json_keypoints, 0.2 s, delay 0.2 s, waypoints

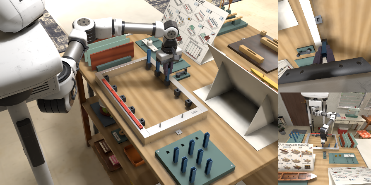R 799 141 96, 0 0 -100, -100 1 0, 13. Base. Camera 86 -824 992, 38 66 -65, 86 -50 0
{"arm": {"points": [799.3, 141.5, 215.7, 816.1, 141.2, 95.8, 782.7, 141.5, 95.7]}, "base": [0.0, 0.0, 0.000]}

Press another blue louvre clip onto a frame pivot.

{"arm": {"points": [799.1, 142.0, 218.7, 821.8, 141.1, 98.8, 777.3, 141.6, 98.7]}, "base": [-0.1, -0.5, 0.000]}
